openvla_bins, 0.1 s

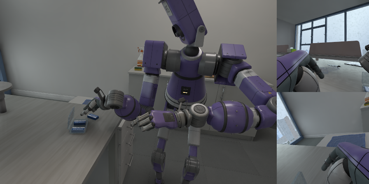R -272 95 853, -81 56 15, -7 -35 93, 26, tips 15 19 124, 15 75 125, 6 44 74, -10 40 66. L 1 126 637, -79 45 43, 59 33 74, 25, tips 15 -19 125, 15 -75 125, 6 -43 74, -10 -40 66. Camera 459, 5 -94 -34

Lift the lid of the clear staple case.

130 130 128 127 142 131 68 128 128 128 128 128 128 128 128 128 128 128 128 128 128 128 128 128 128 67 128 128 128 128 128 128 128 128 128 128 128 128
